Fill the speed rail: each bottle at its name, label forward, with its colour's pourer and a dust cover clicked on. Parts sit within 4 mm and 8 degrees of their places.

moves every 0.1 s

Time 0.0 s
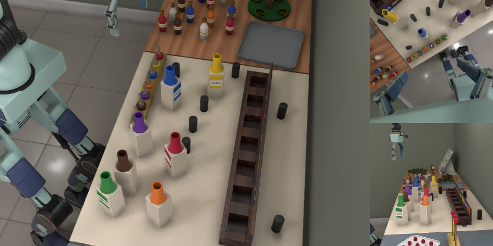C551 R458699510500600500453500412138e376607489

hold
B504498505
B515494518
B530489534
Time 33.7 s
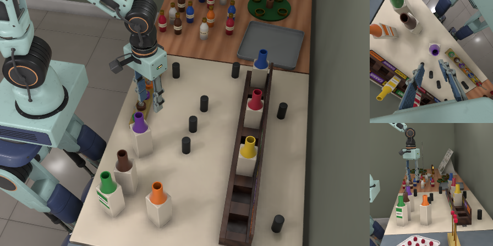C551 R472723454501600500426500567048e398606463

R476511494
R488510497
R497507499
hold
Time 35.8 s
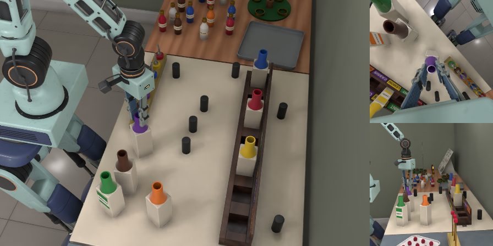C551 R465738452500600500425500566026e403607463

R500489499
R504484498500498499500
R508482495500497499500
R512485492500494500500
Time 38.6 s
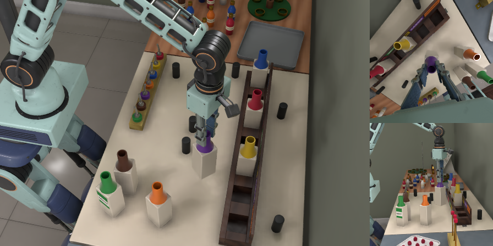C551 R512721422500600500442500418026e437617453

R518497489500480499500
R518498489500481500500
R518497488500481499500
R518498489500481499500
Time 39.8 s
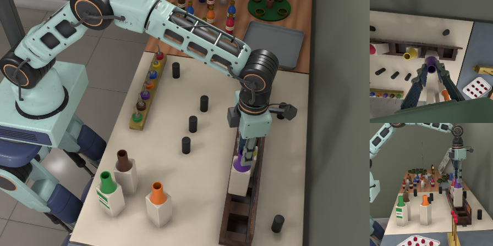C551 R535722407500600500517500401026e456634440

R508508495500498500500
R504506498
hold
hold
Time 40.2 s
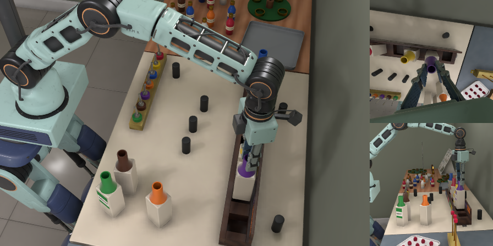C551 R538724406500600500519500402026e458636438

hold
hold
R500501500
R500504500
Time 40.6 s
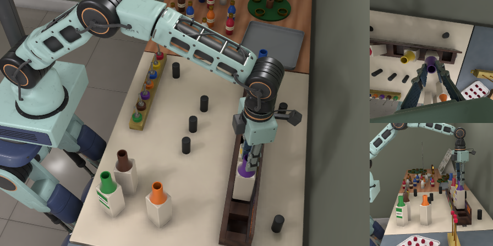C551 R538725406500600500519500402026e458636438

R500508500
R500512500
R500515501
R500516501
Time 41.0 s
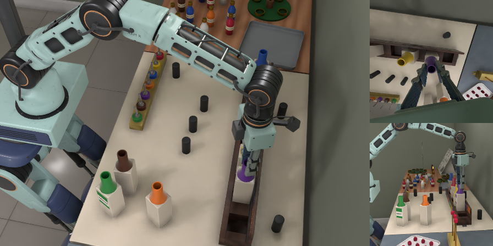C551 R538730406500600500519500402026e459638438

R500515500
R500513500
R500509500
R500505500
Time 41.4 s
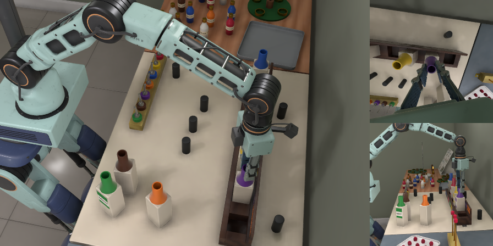C551 R538736406500600500519500402026e460639437

hold
hold
R499501500500501500522
R499500500
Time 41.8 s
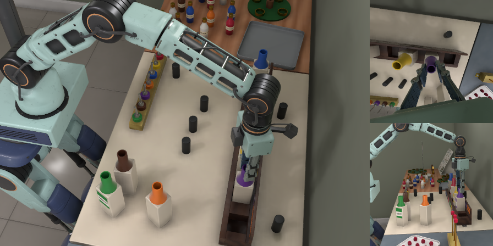C551 R538736406500600500518500402032e460639437

R500499500500500500500
hold
hold
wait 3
R500494500
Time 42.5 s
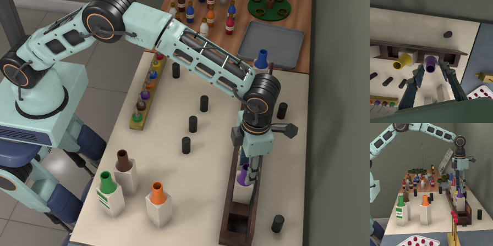C551 R538736406500600500518500402048e460639437

R499487500
R497480499
R491477498
R477479495
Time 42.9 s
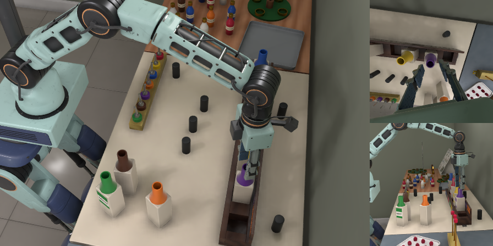C551 R536728405500600500518500402048e457636438

R462483492
R452488490
R448492489
R446495489500499501500
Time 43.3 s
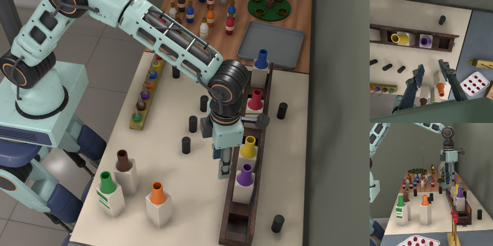C551 R517723402501600500518500402048e443623440

R446496489
R446498488
R446501488
R451506490
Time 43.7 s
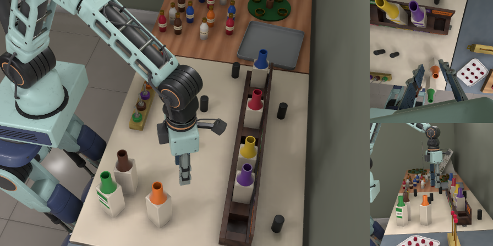C551 R493722397501600500519500402048e428615443

R459509492
R473512494
R487511497
R496507499
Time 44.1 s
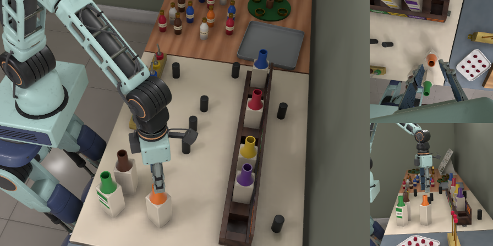C551 R481726394500600500519500402048e422613443

hold
hold
hold
hold
R500505500
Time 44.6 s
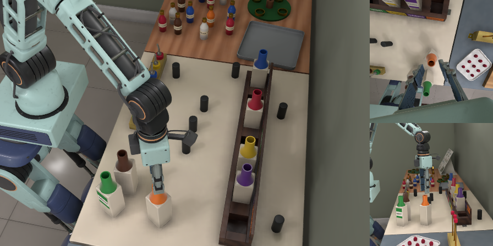C551 R480727394500600500519500402048e423613443

R500511500
R500518500
R500522500
R500520501
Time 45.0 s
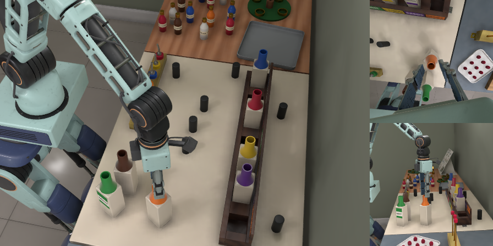C551 R480734394500600500519500402048e426615441

R500513500500500500460
R500507500499500499460
R500504500500500500460
R500501500500500500460
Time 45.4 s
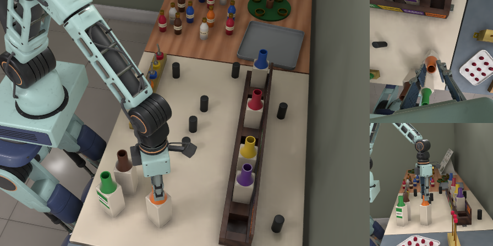C551 R480738394500600500519500402028e427616440

hold
hold
hold
hold
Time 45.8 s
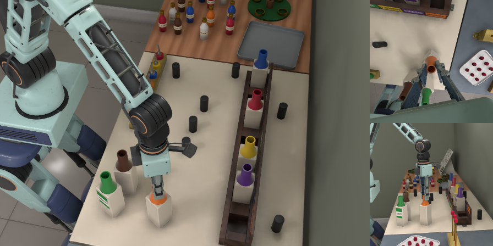C551 R480738394500600500519500402026e427616440

R500495500
R501489500
R506482499500498500500
R513478498500496500500
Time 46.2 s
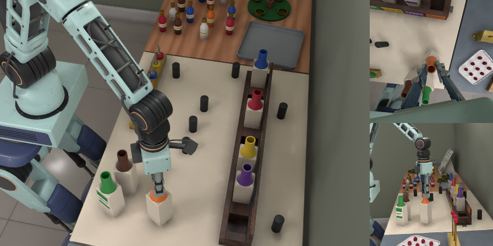C551 R481734394500600500520500402026e426615441

R526477495500493500500
R537479493500489500500
R545483492500486499500
R547486492500483499500
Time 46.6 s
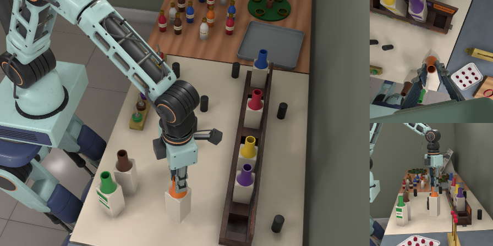C551 R496725391499600501535501406026e432618438

R547488491499483499500
R549489491499482499500
R549492491500483499500
R548494491500484498500
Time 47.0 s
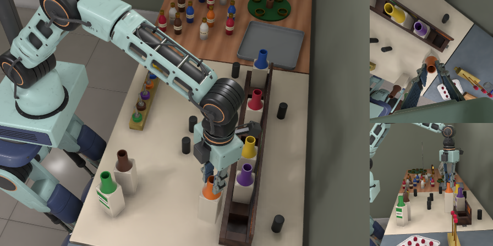C551 R517721388499600501558501419026e445629431

R542500491499487498500
R534504493499490498500
R522507496500494499500
R510508498
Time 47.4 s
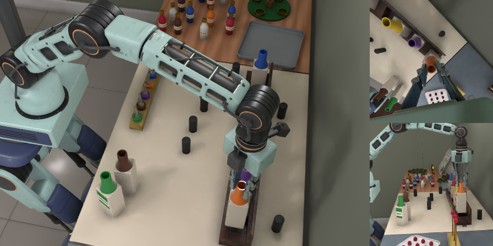C551 R532723385499600500570501429026e456641426

R503504499
hold
R500499500
hold
hold
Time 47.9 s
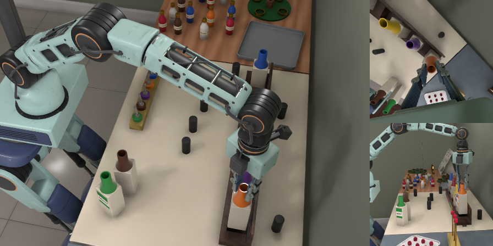C551 R533724385500600500570500429026e456642426

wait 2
R500501500
R501503500
R501508500
R501512500
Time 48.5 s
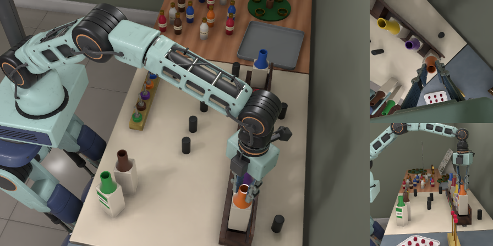C551 R533726384500600500570500429026e457642426

R500516500
R500517500
R499516500
R500513500
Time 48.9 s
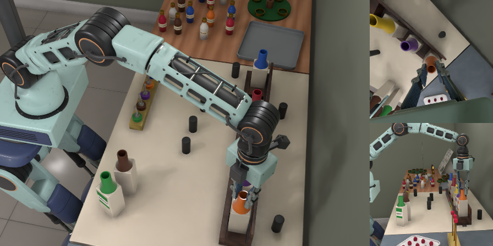C551 R533734384500600500570500429026e458644425

R500509500
R500506500
hold
hold
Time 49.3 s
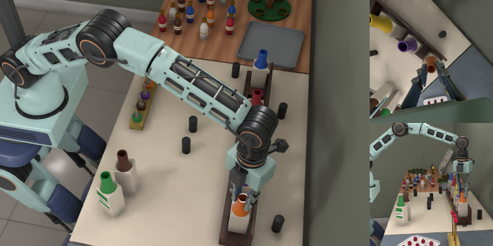C551 R533736384500600500570500429026e458645425

R500501500500500500522
R500500500
hold
hold
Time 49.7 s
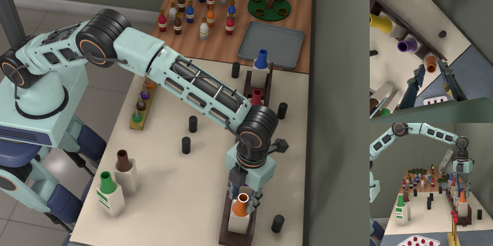C551 R533736384500600500570500429048e458644425

hold
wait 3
R499495500
R499488500
R498478500
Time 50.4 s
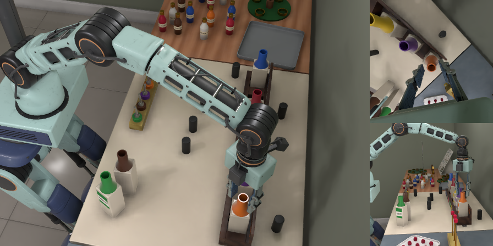C551 R533734384500600500570500429048e458644425

R495472502
R484471507
R473476513
R463482517500501500500
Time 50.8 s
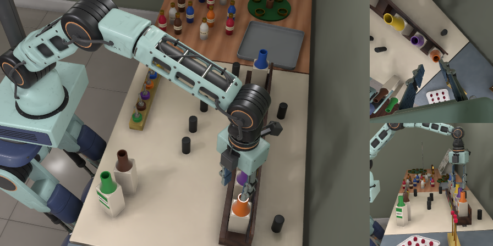C551 R526722387500600500570500429048e450634429

R457488520
R453493522500501501500
R453496521500501501500
R453499521
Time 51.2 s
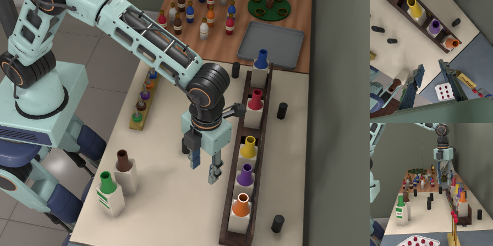C551 R507719396501600499569499427048e434619438

R453500521501501501500
R452501522501502501500
R453502521
R454503521500501501500
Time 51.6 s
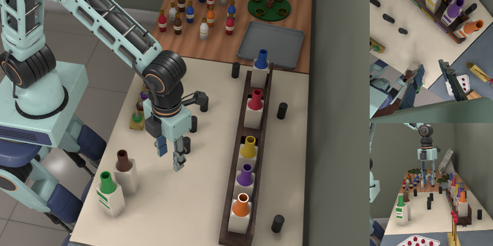C551 R486719406501600500567499426048e418611447

R454503521
R453505521501501501500
R454507520501502501500
R460510517
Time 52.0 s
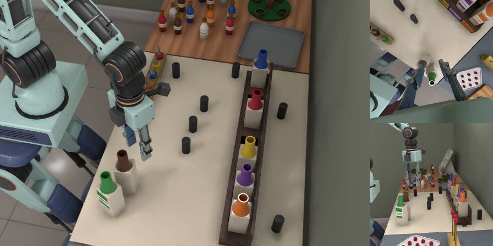C551 R466722415501600500566499425048e404607458

R467512515
R480513509
R490511504
R497506501
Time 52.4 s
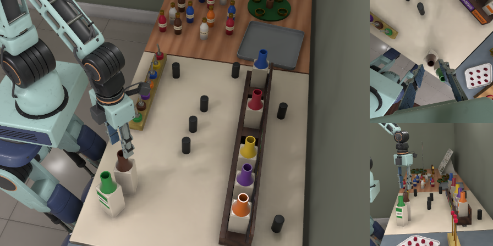C551 R456727419501600500566499425048e398606462

R499502500500500501500
hold
hold
hold
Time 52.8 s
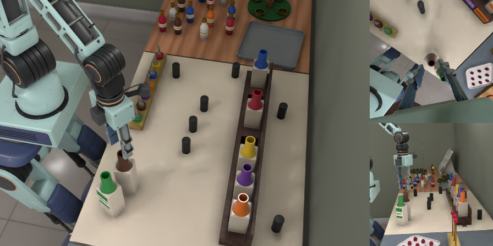C551 R456727419500600500566500425048e399607462

R500504500
R500510500
R500519500
R500523500
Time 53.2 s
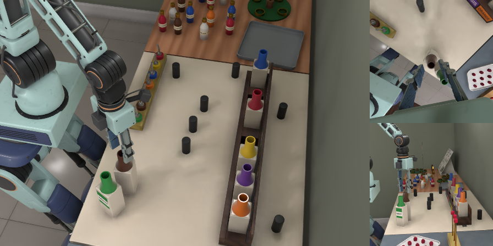C551 R456733419500600500566500425048e401607460

R500520501
R500513500500500500460
R500507500500500500460
R500504500500500500460
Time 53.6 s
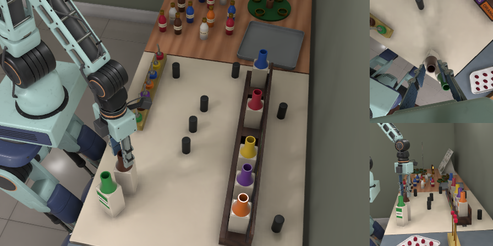C551 R456738419500600500566500425034e405607457

R500502500500500500460
R500500500
hold
hold
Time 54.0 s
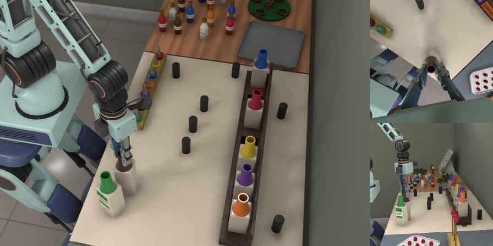C551 R456738419500600500566500425026e406607456

hold
hold
R500494500
R501486501
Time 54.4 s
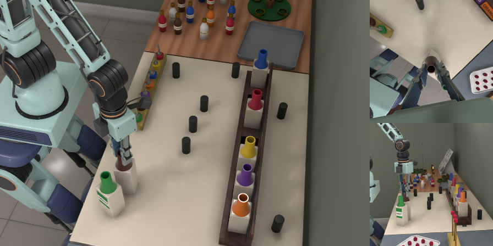C551 R456737419500600500566501425025e405607457

R505476505
R511469511
R521469522
R530474532
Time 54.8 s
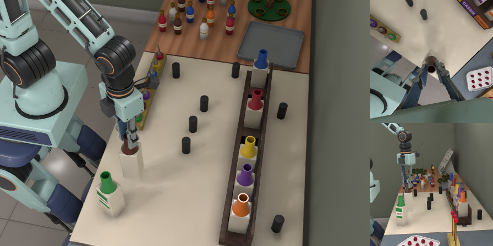C551 R463725426499600500566500424025e400607462

R536481537
R537487539
R538491541501501499500
R539493541
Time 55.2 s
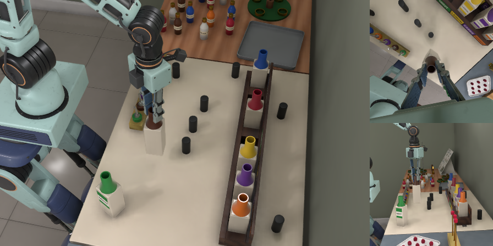C551 R479719443499600500565500424025e404607462

R539494541
R539495541
R538495540500501499500
R538495540
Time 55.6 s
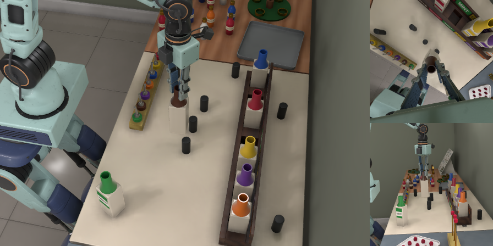C551 R496717461500600499564500423025e415609459

R539495539
R540495538
R541495536501501499500
R543495536
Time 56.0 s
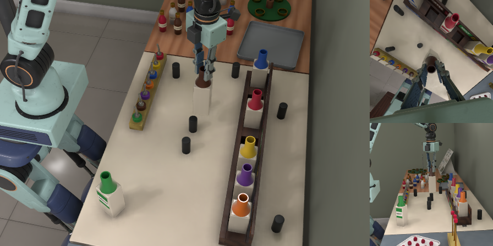C551 R514715477499600499563500423025e432614460

R544495533
R545494530501501499500
R549495525
R552496521
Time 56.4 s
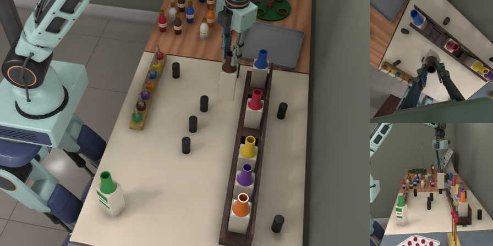C551 R534713489499600500563500422025e450625463

R553500515
R550505511
R540515507
R528523505
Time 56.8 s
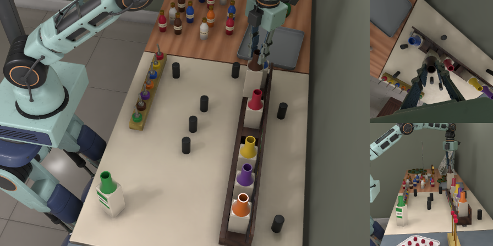C551 R553718494499600500563500422025e468643469

R515521503
R506515501
R501506499
R500501499500501500500
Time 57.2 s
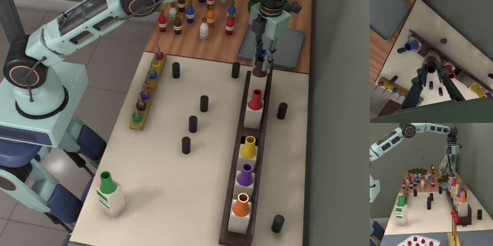C551 R556724495500600500563500422025e471648470

hold
hold
hold
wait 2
R500501500
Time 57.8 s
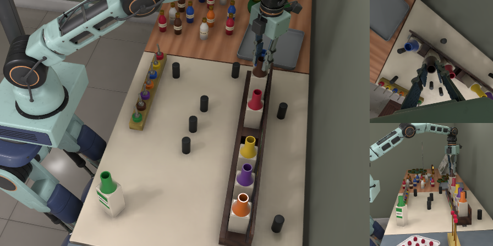C551 R556724495500600500562500422025e471648470

R501503500
R501508500
R501512500
R500516500
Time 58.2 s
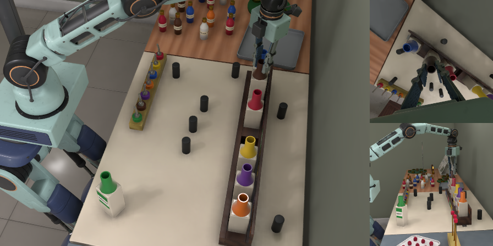C551 R556728495500600500562500422025e472649470

R499517500
R499516500
R500514500
R500510500
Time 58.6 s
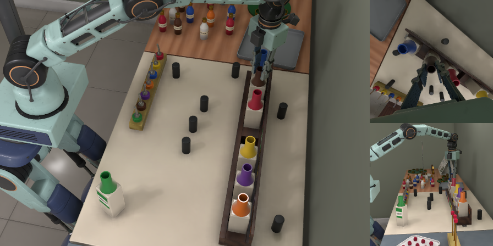C551 R556735495500600500562500422025e473650470

R500505500
R500501500
hold
hold
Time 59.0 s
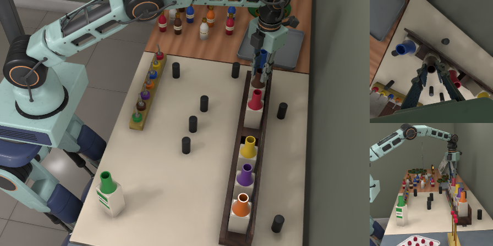C551 R556736495500600500562500422025e473651470

R500500500500499500522
R500499500
R500499500500500500500
hold
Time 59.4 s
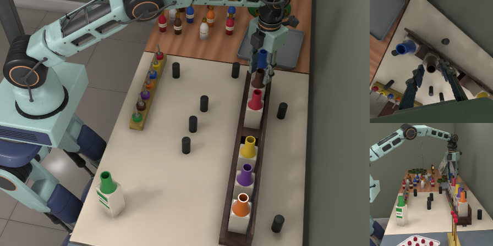C551 R556736495500600500562500422048e473651470

hold
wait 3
R500494500
R499487499
R497480498
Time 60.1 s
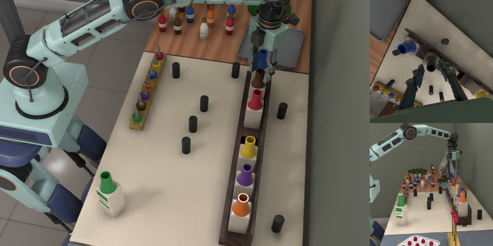C551 R556734495500600500562500422048e473650470

R492478494
R482481485500501500500
R471485475
R463489468500502500500
